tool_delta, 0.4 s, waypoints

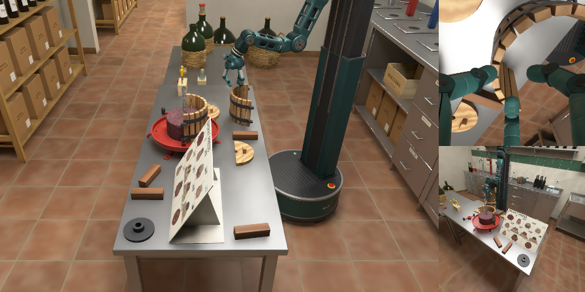R 103 777 1699, 10 99 1, 99 -11 6, 39, tips 0 -28 152, 24 14 152, -24 14 152. Base. Camera 982, 1 57 82, 100 -2 0

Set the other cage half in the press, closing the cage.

R500502500500500500501i500500500m500500500 B509500474
